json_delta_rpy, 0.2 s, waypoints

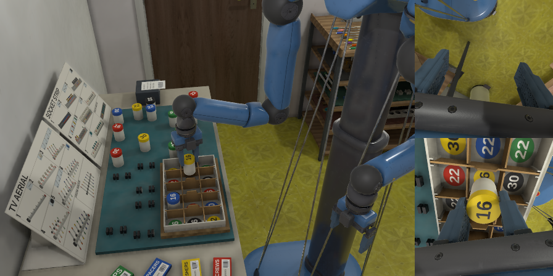R 361 -328 133, 0 0 -100, -97 23 0, 43. L 170 211 117, 0 0 -100, 5 100 0, 94. Base. Camera 885 564 1042, -44 -65 -62, -81 58 -3

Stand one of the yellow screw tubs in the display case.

{"right": {"position": {"x": -0.6, "y": 0.7, "z": -13.2}, "rotation": {"roll": 0.0, "pitch": 0.0, "yaw": -0.5}, "grip": 0.35}, "left": {"position": {"x": -0.1, "y": 0.1, "z": 0.0}}, "base": {"forward": -0.2, "left": 0.0, "turn_left": 0.0}}
